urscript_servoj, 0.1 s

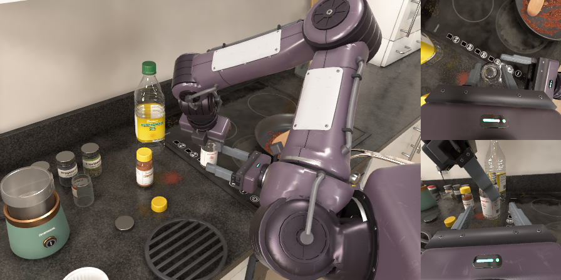R joints 63 2 -100 76 21 -10 -114, 525 301 999, 47 88 -3, 88 -47 0, 78. L joints 133 -16 131 110 61 1 -18, 542 327 1034, 47 -18 -86, -36 -93 0, 41. Torso joints 735. Camera -252 350 1600, 82 -2 -57, 3 -100 8
servoj([1.0936, 0.0423, -1.7524, 1.3325, 0.3613, -0.1804, -1.9894]) # right
rq_move(75) # right
servoj([2.3236, -0.2763, 2.2939, 1.9196, 1.0630, 0.0217, -0.3074]) # left
rq_move(159) # left
set_torso([0.735])

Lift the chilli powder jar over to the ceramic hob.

servoj([1.0888, -0.0602, -1.7342, 1.1884, 0.3361, -0.1444, -1.9677]) # right
servoj([2.3248, -0.2771, 2.2936, 1.9209, 1.0639, 0.0219, -0.3078]) # left
rq_move(181) # left
